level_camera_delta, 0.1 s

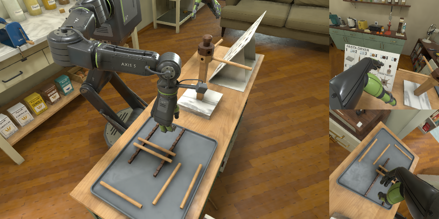R 17 522 474, 24 87 43, -45 50 -75, 22, tips 15 28 124, 24 65 125, 6 66 125, -10 40 66, -22 39 60. L 182 345 979, 1 76 -65, -100 1 -1, 96, tips 15 12 123, 21 -106 124, 4 -106 125, -13 -107 122, -28 -104 102. Base. Camera 1486, -2 70 72, 100 3 0

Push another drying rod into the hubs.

R471525465488499506501t500500500i499500500m500500500r500500500l500500500 L500500500500500500500 B500500500
